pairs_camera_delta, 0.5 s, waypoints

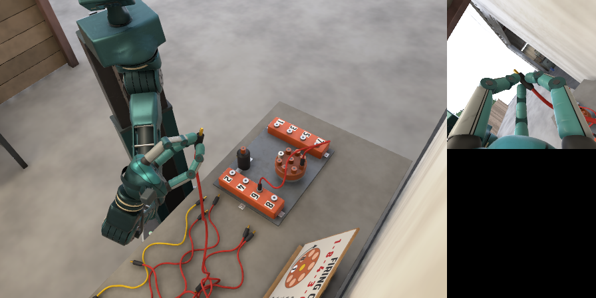R -62 -13 691, 79 -61 6, 34 52 78, 11, tips 0 -12 153, 14 8 152, -12 7 151. Base. Camera 1180, -8 -64 -77

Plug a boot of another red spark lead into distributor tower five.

position x=+15 y=-78 z=+109 rotation rx=-2.0 ry=-11.8 rz=-3.5 grip=-11 thumb thumb_x=+0 thumb_y=+0 thumb_z=+0 index index_x=-12 index_y=-5 index_z=-6 middle middle_x=+10 middle_y=-5 middle_z=-5 | base forward=+0 left=+0 turn_left=+0.0
